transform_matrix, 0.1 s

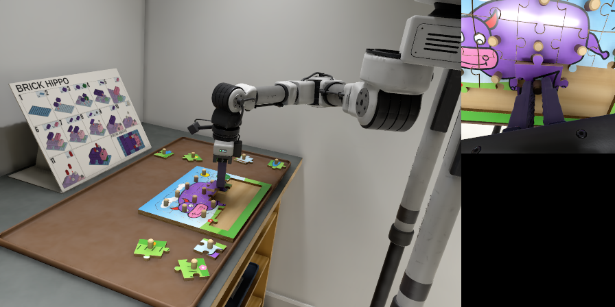R 592 4 68, 0 -1 -100, 34 -94 1, 11. Base. Camera 273 839 482, 32 -88 -35, -92 -37 10
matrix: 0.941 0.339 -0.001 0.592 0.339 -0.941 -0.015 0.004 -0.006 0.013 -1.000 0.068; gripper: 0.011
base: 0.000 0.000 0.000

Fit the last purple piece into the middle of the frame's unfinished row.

matrix: 0.946 0.325 -0.002 0.584 0.325 -0.946 -0.014 0.008 -0.006 0.013 -1.000 0.053; gripper: 0.000
